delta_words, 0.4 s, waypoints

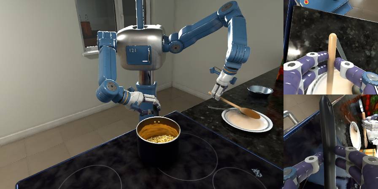R 43 393 681, 79 54 30, 59 -80 -11, 14, tips 0 -17 145, 12 13 146, -12 14 146. L 360 389 781, -9 95 30, 76 -14 64, 6, tips 0 13 145, 12 -11 146, -12 -10 147. Camera 501, -2 42 91, 100 4 0

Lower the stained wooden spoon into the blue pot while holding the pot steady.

R left 1 tipaway 0 close 14t500526487i500481492m500479491 L left 31 up 58 near 54 tipaway 2 cw 28 tipright 4 close 6t500475486i500519491m500522488
